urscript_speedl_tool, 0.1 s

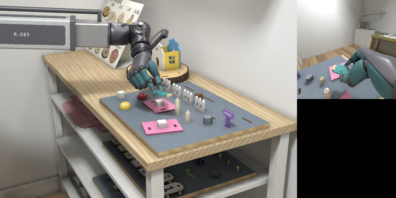R 12 402 1111, 47 77 -43, -51 -16 -85, 9, tips 16 25 122, 16 65 123, 7 32 71, -8 28 65, -17 31 56. Base. Camera 505, -1 36 93, 100 3 0

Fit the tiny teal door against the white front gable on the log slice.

speedl(in_tool([0.010, -0.072, -0.056, 0.10, 0.01, -0.69]), a=5)
rq_move(255)
set_thumb([0.000, 0.000, 0.000])
set_index([0.000, 0.000, 0.000])
set_middle([0.000, 0.000, 0.000])
set_ring([0.000, 0.000, 0.000])
set_little([0.000, 0.000, 0.000])
set_base([0.000, 0.000, 0.00])
